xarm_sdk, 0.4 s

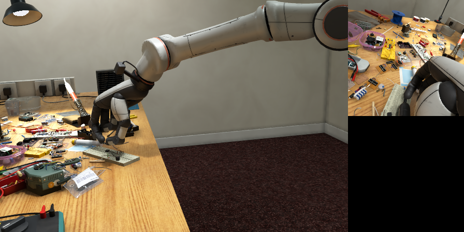R 567 760 766, -15 23 -96, 77 63 3, 2, tips 25 50 155, 26 82 157, 9 63 92, -14 60 82, -31 59 74. Camera -384 711 1064, 96 -14 -24, -16 -99 -5
arm.set_servo_cartesian([567.0, 760.1, 766.0, 178.4, -15.6, 129.8])
arm.set_gripper_position(11)
arm.move_thumb(24.6, 49.5, 154.6)
arm.move_index(25.9, 82.5, 156.9)
arm.move_middle(9.2, 62.8, 91.8)
arm.move_ring(-14.1, 60.2, 81.5)
arm.move_little(-30.8, 58.6, 74.1)

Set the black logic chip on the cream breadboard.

arm.set_servo_cartesian([568.5, 760.9, 763.5, 178.0, -16.0, 129.6])
arm.set_gripper_position(2)
arm.move_thumb(24.4, 53.4, 153.0)
arm.move_index(26.0, 79.4, 155.2)
arm.move_ring(-14.5, 59.8, 81.7)
arm.move_little(-30.0, 58.2, 74.9)
